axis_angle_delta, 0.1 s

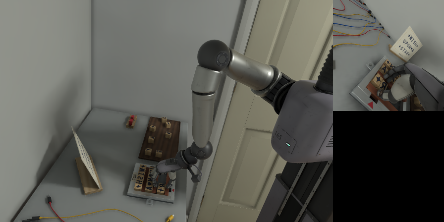R 426 -131 834, 5 -2 -100, 92 -38 6, 29, tips 12 17 105, 20 59 106, 5 58 106, -8 36 47. Base. Camera 681 500 1495, -30 -82 -48, -95 27 14

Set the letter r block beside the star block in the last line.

position: 0.0 -0.2 1.3; rotation: 0.69 0.14 0.71 0.1; gripper: 3.0; thumb: 0.0 0.0 0.0; index: 0.0 0.1 0.0; middle: 0.0 0.3 0.0; ring: 0.0 -0.1 0.2
base: 0.0 0.0 0.0
